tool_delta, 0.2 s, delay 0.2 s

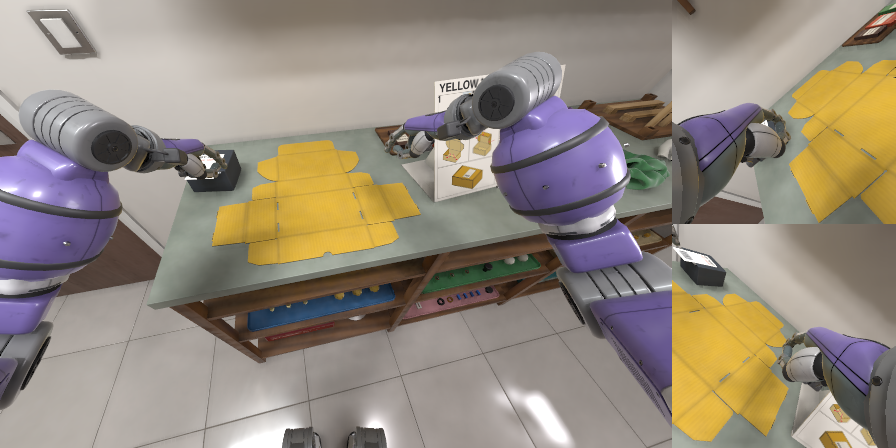R 158 291 412, -4 99 10, -40 -10 91, 0, tips 33 78 94, 29 110 121, 5 40 64, -10 38 59. L -270 312 368, 0 99 11, 0 11 -99, 0, tips 32 -78 94, 29 -110 121, 6 -40 64, -10 -38 59. Base. Head 0 50. Camera 1317, 0 77 64, 100 0 0

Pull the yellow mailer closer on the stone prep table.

R468535553500500500500t500500500i500500501m500500500r500499501 L495481548500499500500t500500500m500500500r500500500 B500500500
